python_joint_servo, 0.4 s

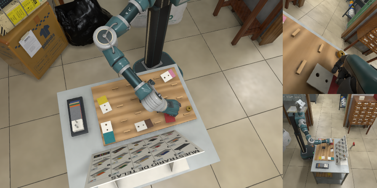R joints 44 71 -61 84 -67 58 108, 485 -341 19, -1 -1 -100, 37 93 -1, 35, tips 15 13 111, 15 81 112, 6 44 74, -10 40 66, -22 39 59. Torso joints 677. Base. Camera 694 -665 946, -35 25 -90, 53 85 3
arm.servo_j([0.775, 1.233, -1.071, 1.469, -1.168, 1.009, 1.888])
arm.gripper.move(0.035)
arm.move_thumb(0.015, 0.013, 0.111)
arm.move_index(0.015, 0.081, 0.112)
arm.move_middle(0.006, 0.044, 0.074)
arm.move_ring(-0.010, 0.040, 0.066)
arm.move_little(-0.022, 0.039, 0.059)
torso.move(0.677)
base.move(0.000, 0.000, 0.000)

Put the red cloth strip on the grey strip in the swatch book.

arm.servo_j([0.773, 1.228, -1.072, 1.462, -1.169, 1.005, 1.882])
arm.gripper.move(0.028)
arm.move_thumb(0.016, 0.018, 0.106)
arm.move_index(0.016, 0.076, 0.107)
arm.move_little(-0.021, 0.039, 0.059)
